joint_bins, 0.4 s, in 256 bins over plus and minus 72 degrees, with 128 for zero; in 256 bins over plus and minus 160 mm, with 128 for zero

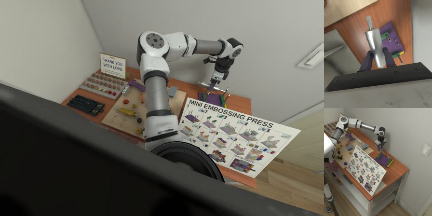R joints -37 109 102 91 71 79 -134, 787 -70 168, 0 1 -100, 99 -11 0, 32. Torso joints 682. Base. Head 22 56. Camera 236 27 641, 52 21 -83, 37 -93 0

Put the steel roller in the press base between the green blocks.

145 126 134 112 127 127 100 44 128 128 128 128 128 128
